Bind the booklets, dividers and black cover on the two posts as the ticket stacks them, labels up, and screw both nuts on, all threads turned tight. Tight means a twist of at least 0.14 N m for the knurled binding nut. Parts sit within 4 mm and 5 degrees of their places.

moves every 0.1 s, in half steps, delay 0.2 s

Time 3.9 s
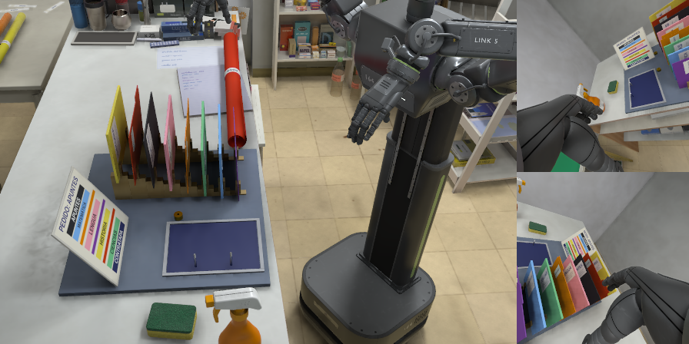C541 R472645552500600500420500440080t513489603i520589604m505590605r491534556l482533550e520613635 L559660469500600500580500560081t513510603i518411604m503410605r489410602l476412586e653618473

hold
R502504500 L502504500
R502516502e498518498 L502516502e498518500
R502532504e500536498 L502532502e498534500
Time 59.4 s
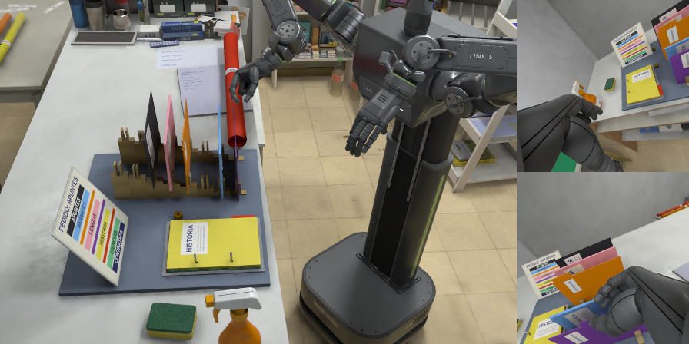C541 R490685534483556419407520532015t512525604i520553606m505553606r492533555l482533549e507637635 L559668469500600500580500560081t513510603i518411604m503410605r489410602l476412586e653626473

R484532543522466530500e494596574
R489536531520468528500e499580556
R492534523516474523500e501564540
R495528516513480517500e502546528
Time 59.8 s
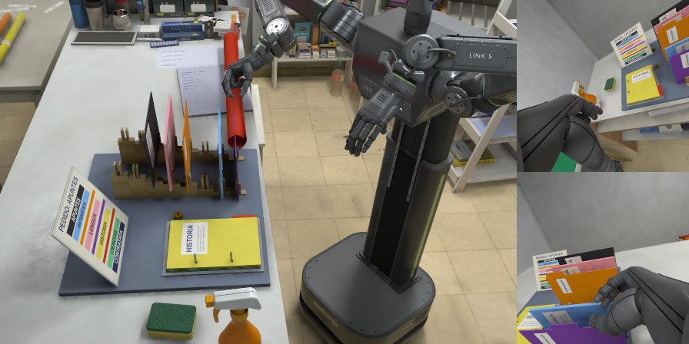C541 R486689543489563423401501515015t512525604i520553606m505553606r492533555l482533549e505653648 L559668469500600500580500560081t513510603i518411604m503410605r489410602l476412586e653626473

R497518510509488511500
hold
R502502502
hold
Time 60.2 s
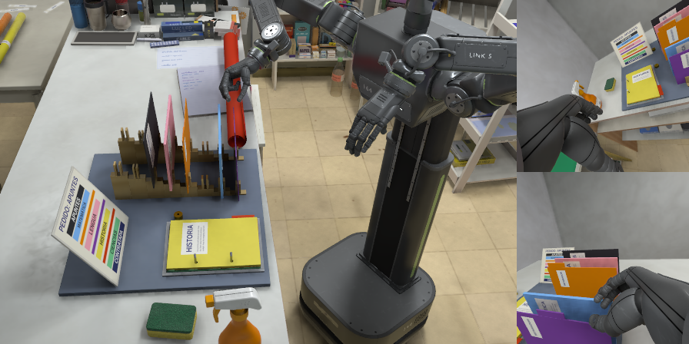C541 R485694546491567427400491504015t512525604i520553606m505553606r492533555l482533549e506659652 L559668469500600500580500560081t513510603i518411604m503410605r489410602l476412586e653626473

hold
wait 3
R504500498
hold
hold
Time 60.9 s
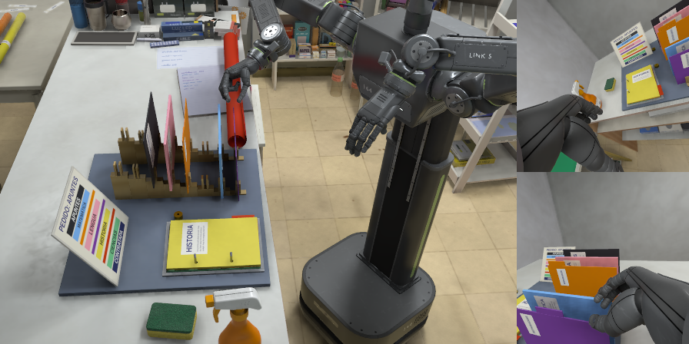C541 R485694546491568427400491503015t512525604i520553606m505553606r492533555l482533549e506659652 L559668469500600500580500560081t513510603i518411604m503410605r489410602l476412586e653626473

hold
R502498502
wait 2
R502504498
R502512494e491512493
R501526488e485516485
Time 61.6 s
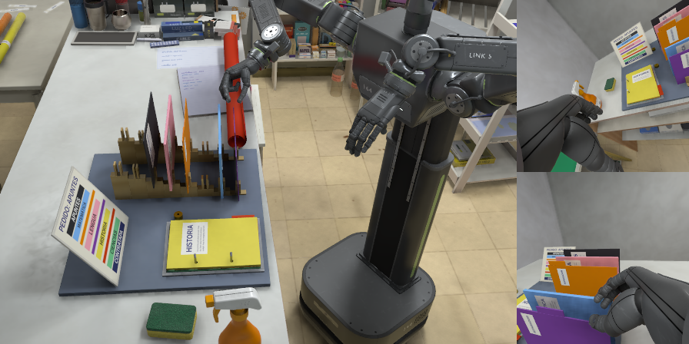C541 R485694546491568427400491503015t512525604i520553606m505553606r492533555l482533549e505659651 L559668469500600500580500560081t513510603i518411604m503410605r489410602l476412586e653626473

R501538484e482522478
R501546482e480524474
R502548480e478524472
R501540484e482518474
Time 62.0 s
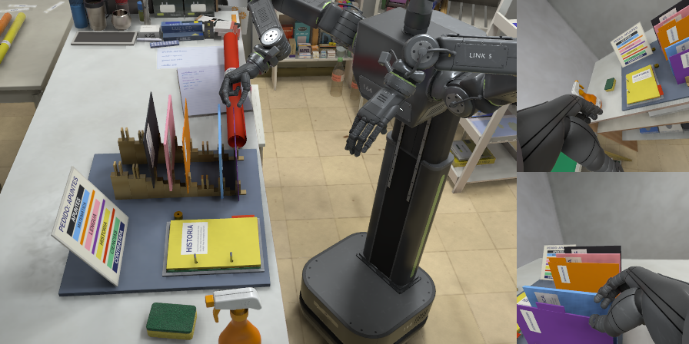C541 R485699544491568427400491503015t512525604i520553606m505553606r492533555l482533549e503662648 L559668469500600500580500560081t513510603i518411604m503410605r489410602l476412586e653626473

R503530488
R502518494
hold
hold
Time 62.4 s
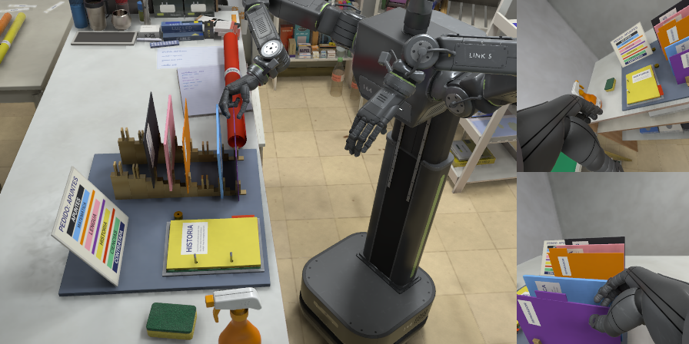C541 R485705541491568427400491503015t512525604i520553606m505553606r492533555l482533549e501664645 L559668469500600500580500560081t513510603i518411604m503410605r489410602l476412586e653626473

Rt500503500i500496500m500497500
Rt500505500i500494500m500494500
R502498500t500505500i500494500
Rt500505500i500493500m500494500
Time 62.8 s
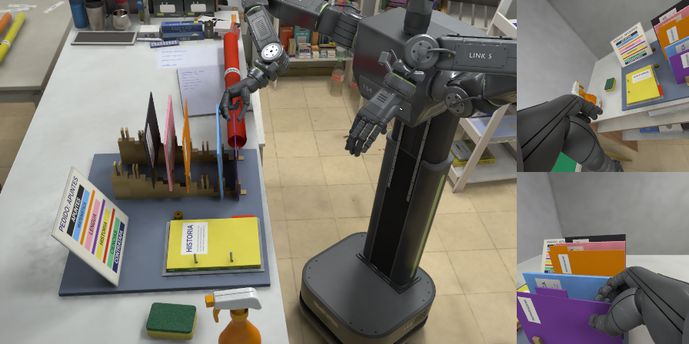C541 R485706541491568427400491503012t512526605i520551606m505552606r492533555l482533549e500664645 L559668469500600500580500560081t513510603i518411604m503410605r489410602l476412586e653626473

Rt500505500i500493500m500494500
Rt500505500m500494500
Rt500503500m500498499
Rt502519492i497491496m499492495r500500499
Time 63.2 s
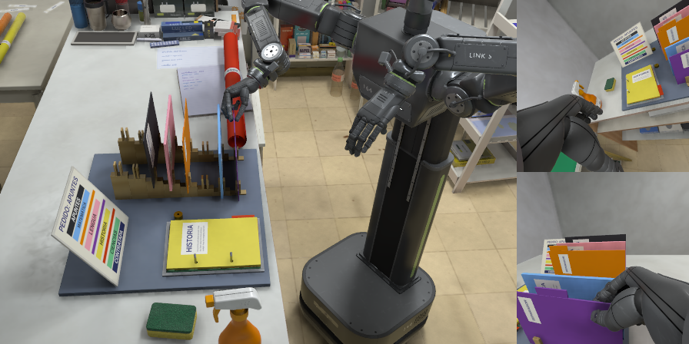C541 R485706541491568427400491503000t513532605i520544606m506545606r492533555l482533549e500664645 L559668469500600500580500560081t513510603i518411604m503410605r489410602l476412586e653626473

Rt505535479i495484492m498485489r500500498l501500498
Rt508543466i493478487m497479484r500500497
Rt509542467
Rt509542468i492477486m497478485r500500498l500500498
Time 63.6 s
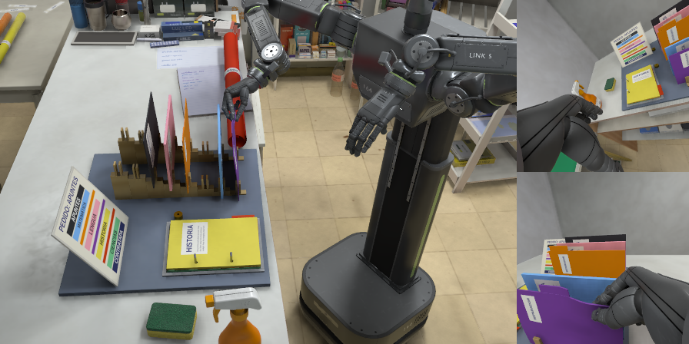C541 R485706541491568427400491503000t512534604i520541605m505543605r492534554l482533548e500664644 L559668469500600500580500560081t513510603i518411604m503410605r489410602l476412586e653626473

Rt509541469r500500498
Rr500500498l500500498
R502492502
R502482500m497478484r500500498l500501498
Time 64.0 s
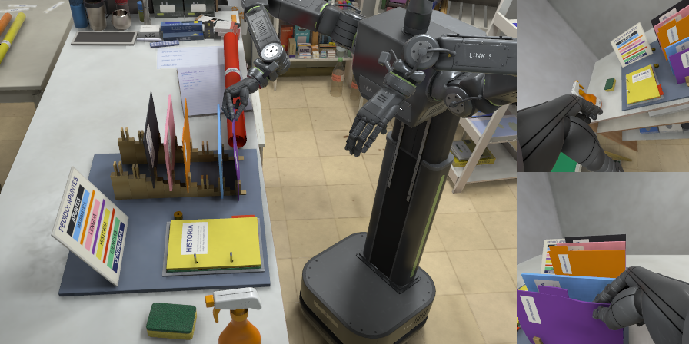C541 R485706541491568427400491503000t512534604i520541605m506543605r492533551l482533546e500664645 L559668469500600500580500560081t513510603i518411604m503410605r489410602l476412586e653626473

R502464500498500500500
R502444500
R502420500494498500500r499501499l500501499
R504398498490498501500e515470513
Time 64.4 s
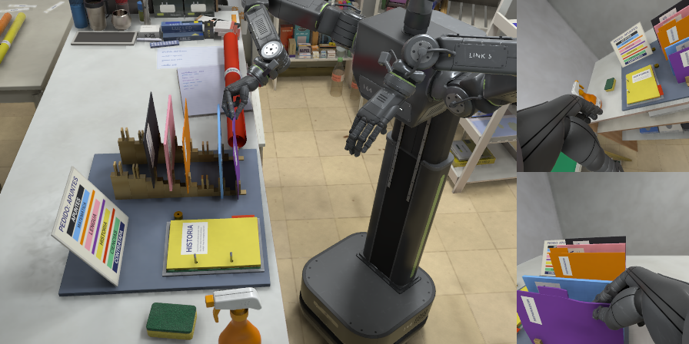C541 R485703541491568427400491503000t512534604i520541605m505543605r492533549l482534544e501663645 L559668469500600500580500560081t513510603i518411604m503410605r489410602l476412586e653626473

R504378496486500501500e517462513
R502366494484500499500e517460509
R503364492482502499500r500501499l500500499e516458505
R505370488480502496500
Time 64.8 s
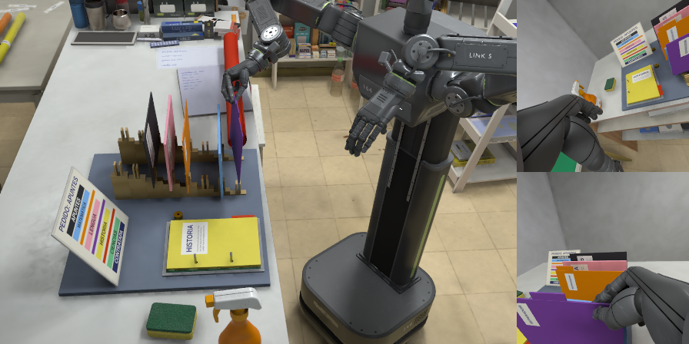C541 R485687540492564423400491503000t512534604i520541605m505543605r491534548l482535544e504657648 L559668469500600500580500560081t513510603i518411604m503410605r489410602l476412586e653626473

R506388480479506492500
R506414472477512486500
R507446462476518480500
R508474452476524474500
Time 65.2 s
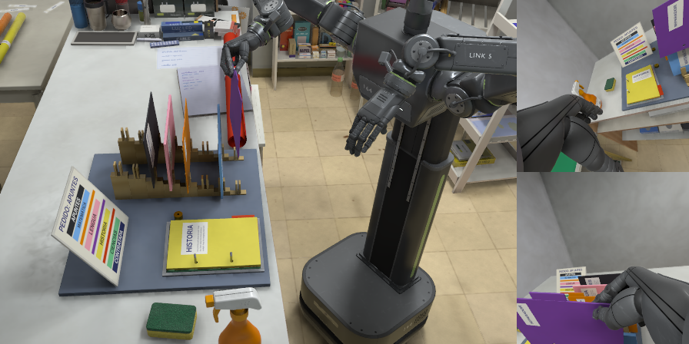C541 R486668538492557418400494505000t512534604i520541605m505543605r491535547l482535543e505653647 L559668469500600500580500560081t513510603i518411604m503410605r489410602l476412586e653626473

R510494447476526470500
R511504443475528468500
R511508443475530466500
R511510443475530466500e495464419
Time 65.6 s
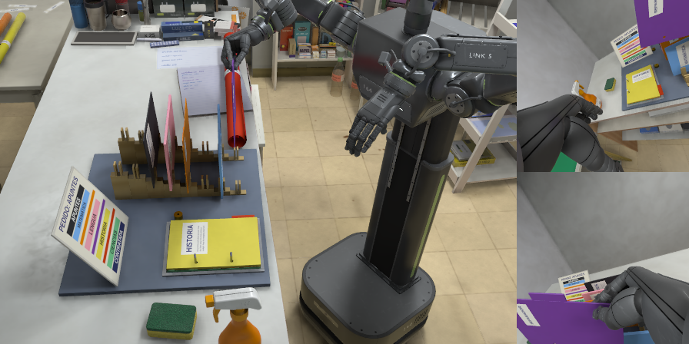C541 R486662530488546412402511518000t512534604i520541605m505543605r491535547l482535543e502646636 L559668469500600500580500560081t513510603i518411604m503410605r489410602l476412586e653626473

R513510443475530466500e505452420
R513510443475530466500e514444421
R513512443477530466500e516450421
R511512443477530466500e520454421
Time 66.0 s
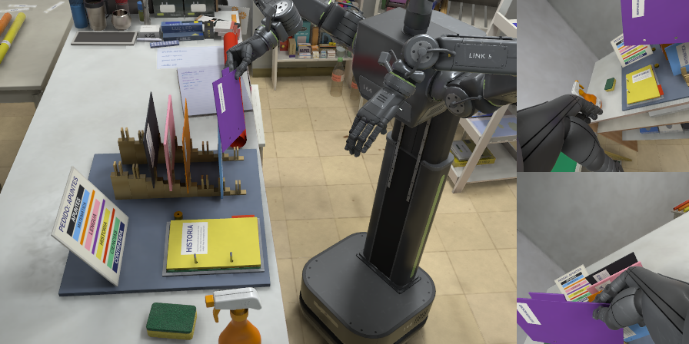C541 R488663520481536409411532531000t512534604i520541605m505543605r491535547l482535543e502639623 L559668469500600500580500560081t513510603i518411604m503410605r489410602l476412586e653626473

R511516441477530466500e517468419
R511520439475530466500e517474417
R513532437475530466500e517482413
R515544435475530466500e511496411
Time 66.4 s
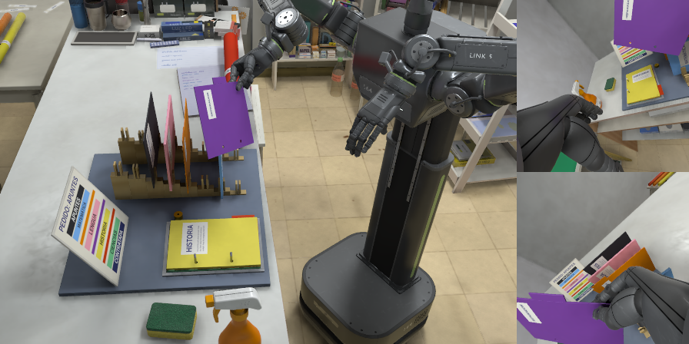C541 R489665510472528408425553539000t512534604i520541605m505543605r491535547l482535543e505633611 L559668469500600500580500560081t513510603i518411604m503410605r489410602l476412586e653626473

R520558431477530466500t510542468r500501500e506514406
R520568429477530464500e500530404
R522572430475530464500e500540406
R522574428475530464500
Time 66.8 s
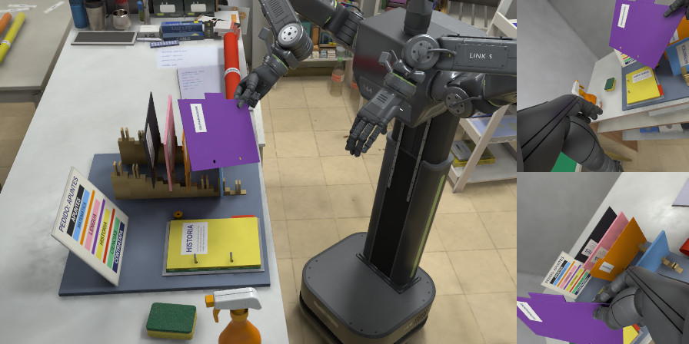C541 R491672499462522410443571542000t512534604i520541605m505543605r492535547l482535543e507634596 L559668469500600500580500560081t513510603i518411604m503410605r489410602l476412586e653626473

R522576428475530466500
R522576430477530466500
R522576432477528466500
R519576435477528466500
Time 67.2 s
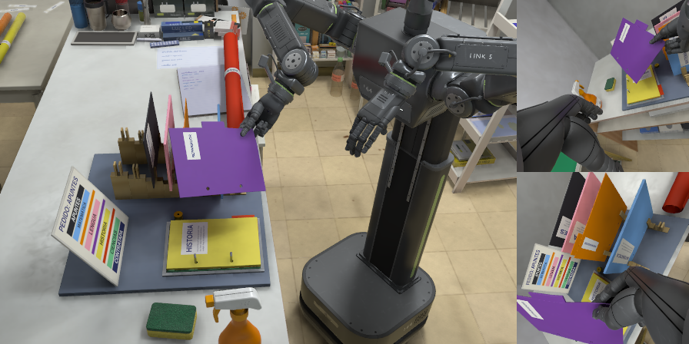C541 R493684487451519415466586539000t512534604i520541605m505543605r492536547l482535543e507642581 L559668469500600500580500560081t513510603i518411604m503410605r489410602l476412586e653626473

R513578445478526470500
R505578458480524472500
R498580474482520476500
R493578485484518479500
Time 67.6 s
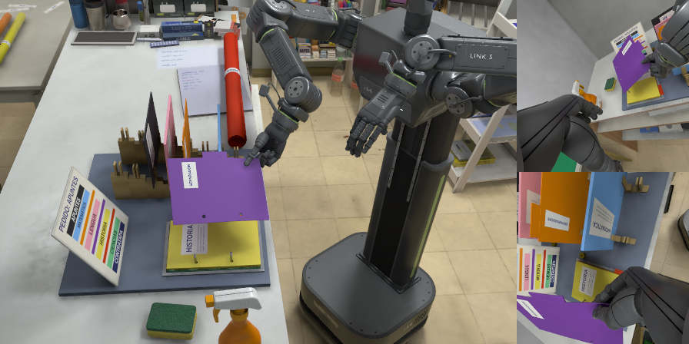C541 R496697476441519421488594532000t512534604i520541605m505543605r492536547l482535543e508652570 L559668469500600500580500560081t513510603i518411604m503410605r489410602l476412586e653626473

R490574495485514483500
R488564499489512485500
R490550503491508489500
R492536503495506492500
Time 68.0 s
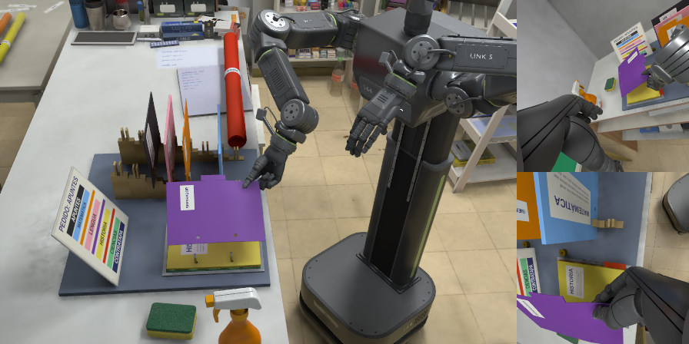C541 R494710473436519426502597524000t512534604i520541605m505543605r492536547l482535543e507661568 L559668469500600500580500560081t513510603i518411604m503410605r489410602l476412586e653626473

hold
R500508504498502498500
hold
hold
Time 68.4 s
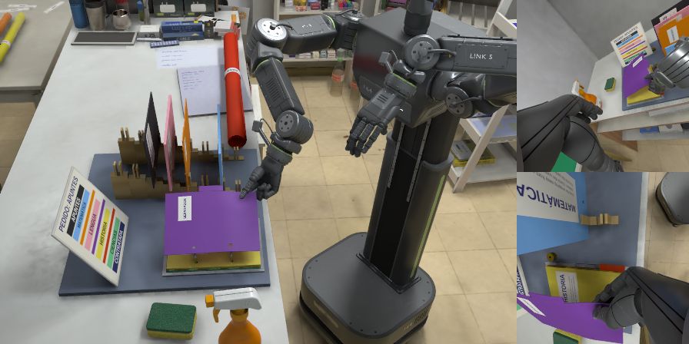C541 R493715473434520427507598521000t512534604i520541605m505543605r492536547l482535543e507664568 L559668469500600500580500560081t513510603i518411604m503410605r489410602l476412586e653626473

hold
hold
hold
R500500504
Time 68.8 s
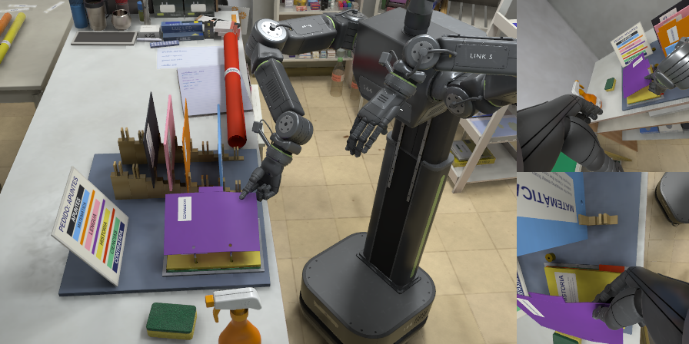C541 R493716473434520427507598520000t512534604i520541605m505543605r492536547l482535543e507664568 L559668469500600500580500560081t513510603i518411604m503410605r489410602l476412586e653626473

hold
R500498504
R500498504
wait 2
R502506504
R503512506
R503518506
R502520506
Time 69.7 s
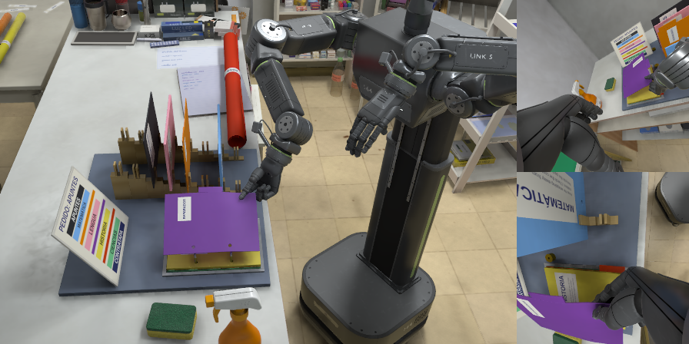C541 R493717474434520427507598520000t512534604i520541605m505543605r492536547l482535543e507664568 L559668469500600500580500560081t513510603i518411604m503410605r489410602l476412586e653626473

R500522504
R500522504m497477483
R500522502
R502520502502500500500
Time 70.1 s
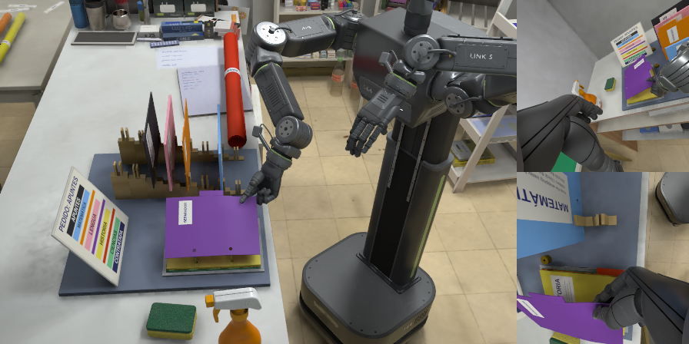C541 R493720474434520427507598520000t512534604i520541605m505543605r492536547l482535543e506666567 L559668469500600500580500560081t513510603i518411604m503410605r489410602l476412586e653626473

R502516500514500497500
R502510500524502496500
R502506500524502496500
hold
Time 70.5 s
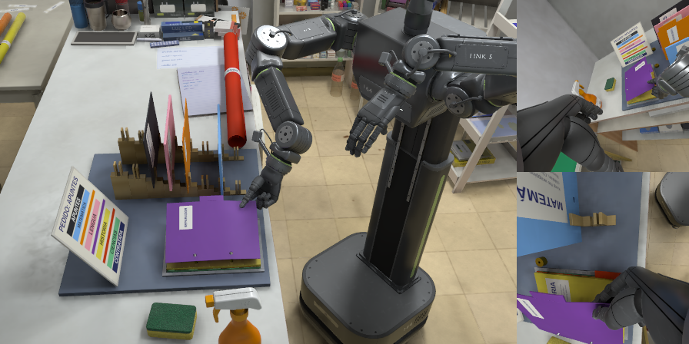C541 R493723474434525429508596526000t512534604i520541605m505543605r492536547l482535543e508668565 L559668469500600500580500560081t513510603i518411604m503410605r489410602l476412586e653626473

hold
R502498504502500500500
hold
hold
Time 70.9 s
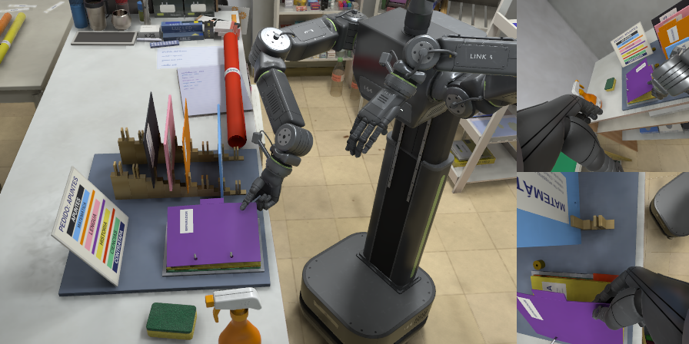C541 R493724473434530431509594533000t512534604i520541605m505543605r492536547l482535543e509668563 L559668469500600500580500560081t513510603i518411604m503410605r489410602l476412586e653626473

R500500502500500500500t507534479i494483491m498482488
R500502502502500498500t502513495i498494498m499493497
R502510504504500494500t500499500i500501500m500501500
R502516504507500493500t500499500i500501500m500501500
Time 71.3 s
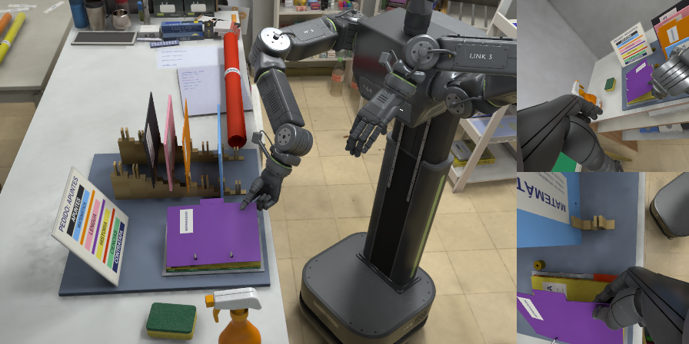C541 R493724473434531431509594533000t512534604i520542606m505543605r492536547l482535543e509668563 L559668469500600500580500560081t513510603i518411604m503410605r489410602l476412586e653626473

R505522506509500491500t500499500i500501500m500502500
R507522509509500491500t500499500i500502500m500502500
R513520513t500496499i501507499m500506499r500499501l500500501
R520514520504500496500t500492500i500511500m500508500r500499504
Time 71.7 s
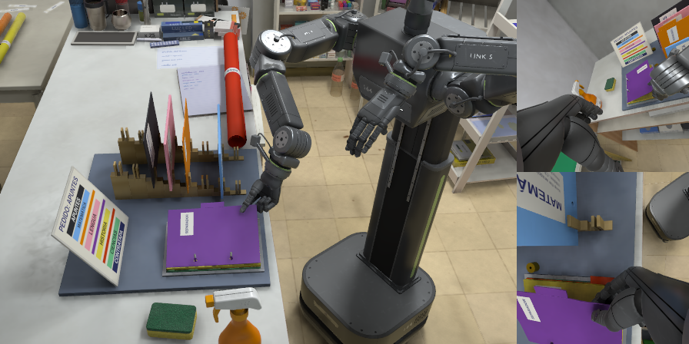C541 R494728474436537433514592537001t512531604i521544606m505546606r492536547l482535543e510670562 L559668469500600500580500560081t513510603i518411604m503410605r489410602l476412586e653626473

R530508527t500495500i499508500m500506500r500499503l501498504
R534500531r500499506l501497504
R528490528502496502500l501499504
R518480524504494504500l500500503
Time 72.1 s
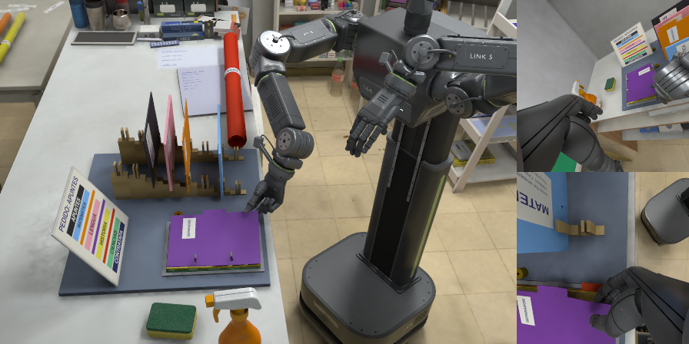C541 R498730477436539433515591539015t512525604i520553605m505552605r492534551l482533546e509669564 L559668469500600500580500560081t513510603i518411604m503410605r489410602l476412586e653626473

R512462523507486511500r500500502l500500502
R510442527511480515500
R511422535516474521500l500500501
R513406541518470526500e501414532
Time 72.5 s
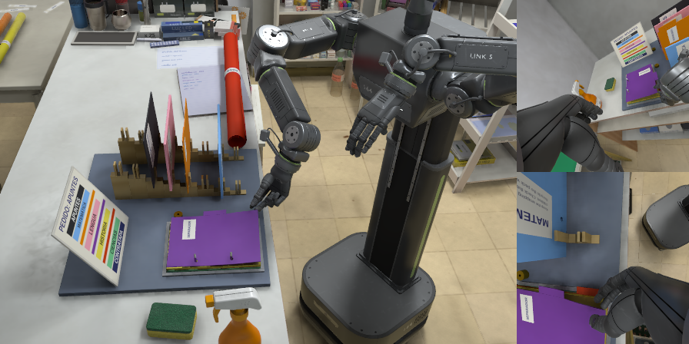C541 R501725480439538431508590542015t512525604i520553605m505553605r492534555l482533549e508665566 L559668469500600500580500560081t513510603i518411604m503410605r489410602l476412586e653626473

R512398545520466528500e511396533
R512394545520464528500e515396539
R508394549522464528500e516402547
R500396550522464530500e520402556
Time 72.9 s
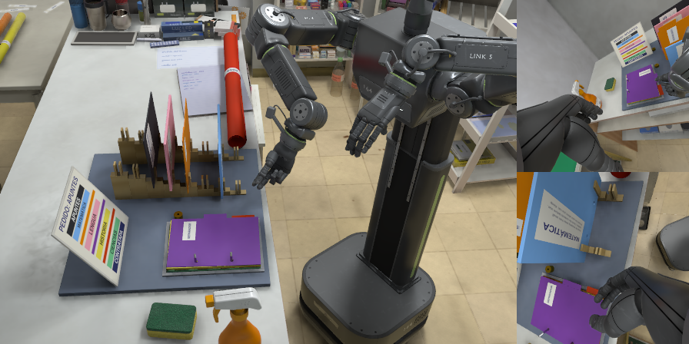C541 R503709486446537424487585551015t512525604i520553605m505553605r492534555l482533550e508650572 L559668469500600500580500560081t513510603i518411604m503410605r489410602l476412586e653626473

R481400557522464530500e515412567
R461404563522464530500e503428583
R440410569522464528500e492448598
R424414576522464528500e485464609
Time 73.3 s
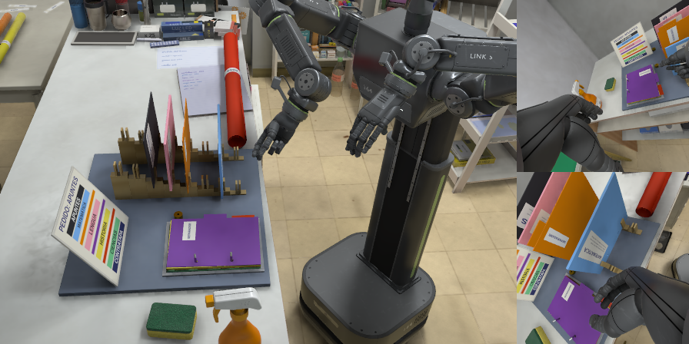C541 R501694494456539419463575555015t512525604i520553605m505553605r492534555l482533550e510636582 L559668469500600500580500560081t513510603i518411604m503410605r489410602l476412586e653626473

R413424579520464530500e483478615
R409434581520464530500e481492615
R409448581520464530500e477512612
R407462581522464530500
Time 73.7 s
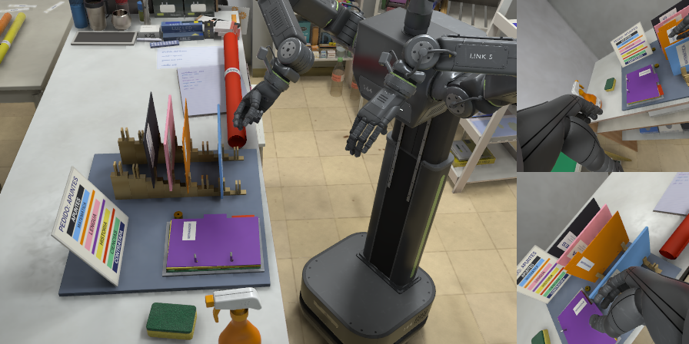C541 R488681506467542416441561553015t512525604i520553605m505553605r492534555l482533550e508631601 L559668469500600500580500560081t513510603i518411604m503410605r489410602l476412586e653626473

R407474581522464530500
R405484581522464530500
R407490579520464530500
R407492579520464530500e486554593
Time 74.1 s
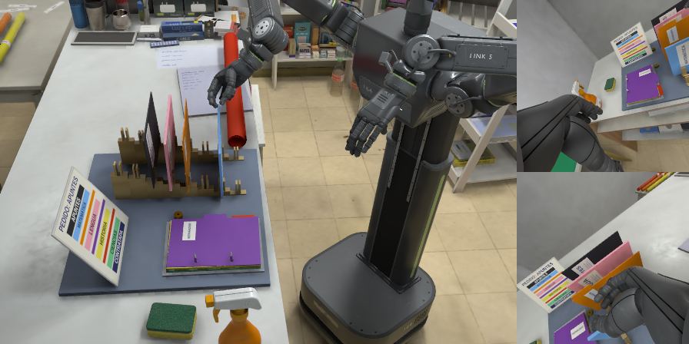C541 R474676518477548415422544545015t512525604i520553605m505553605r492534555l482533550e504635618 L559668469500600500580500560081t513510603i518411604m503410605r489410602l476412586e653626473

R409492579520464530500
R409494579522464530500
R416498573522464530500
R422504566520464530500e497554556
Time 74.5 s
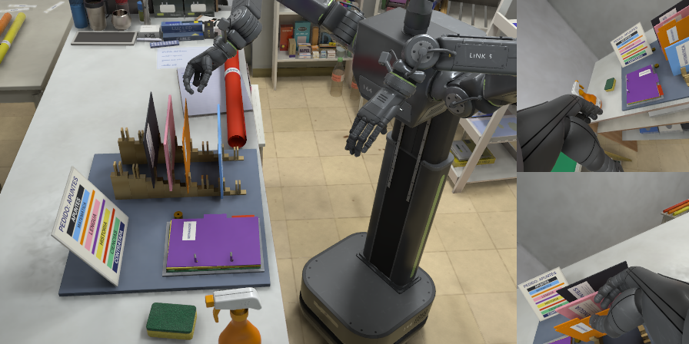C541 R459675531486554417409526532015t512525604i520553605m505553605r492534555l482533550e503643633 L559668469500600500580500560081t513510603i518411604m503410605r489410602l476412586e653626473

R435514553520464530500e494558546
R448526544520464530500
R461532533518468528500
R472532524516472525500
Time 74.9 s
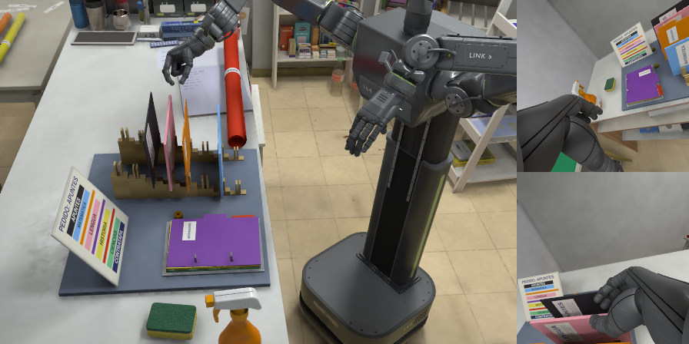C541 R448677540494562422401508514015t512525604i520553605m505553605r492534555l482533550e502652641 L559668469500600500580500560081t513510603i518411604m503410605r489410602l476412586e653626473

R483526515512478519500
R489520511509484515500
hold
hold
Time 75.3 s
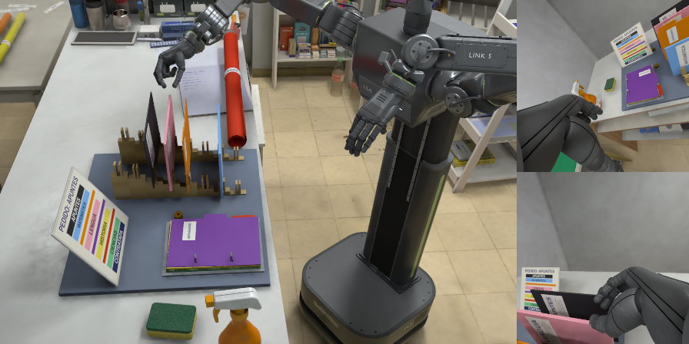C541 R444682543497567426400496501015t512525604i520553605m505553605r492534555l482533550e502655644 L559668469500600500580500560081t513510603i518411604m503410605r489410602l476412586e653626473

hold
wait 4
R504498498
hold
R506498498
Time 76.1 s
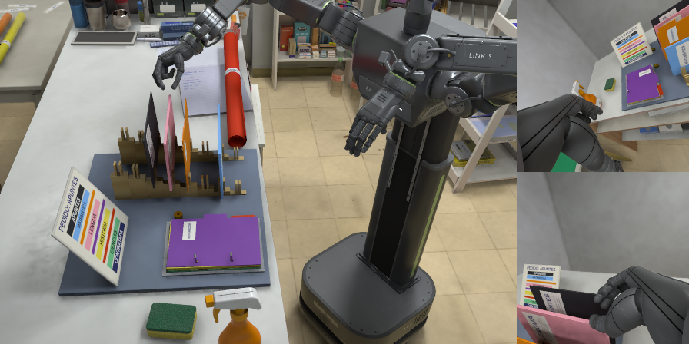C541 R443683544497568426400494499015t512525604i520553605m505553605r492534555l482533550e502656644 L559668469500600500580500560081t513510603i518411604m503410605r489410602l476412586e653626473

hold
R504498500
hold
hold
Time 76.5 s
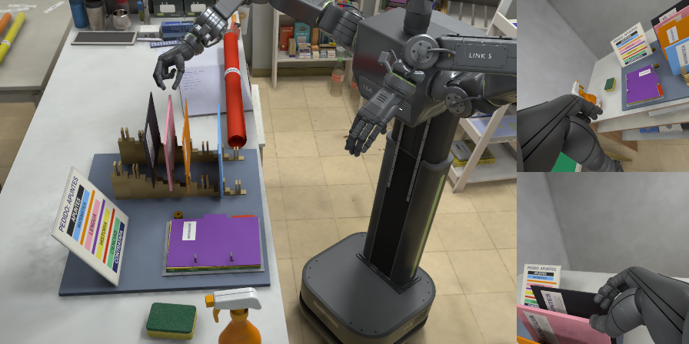C541 R444683543497568426400494499015t512525604i520553605m505553605r492534555l482533550e502656644 L559668469500600500580500560081t513510603i518411604m503410605r489410602l476412586e653626473

R502504498
R502512494
R503526488
R503538482
R506546478
R506546476
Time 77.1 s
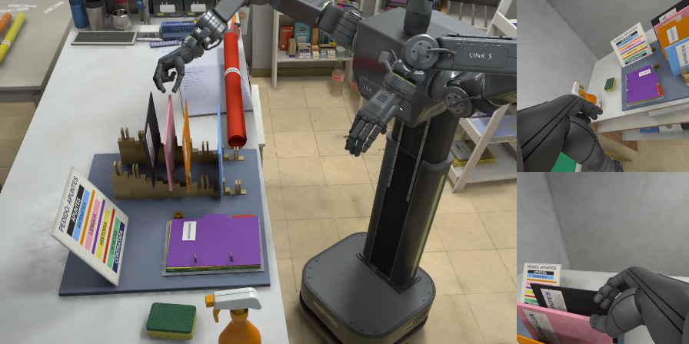C541 R444687542497568426400494499015t512525604i520553605m505553605r492534555l482533550e501656643 L559668469500600500580500560081t513510603i518411604m503410605r489410602l476412586e653626473

R506540480
R503530486
R503518492
hold
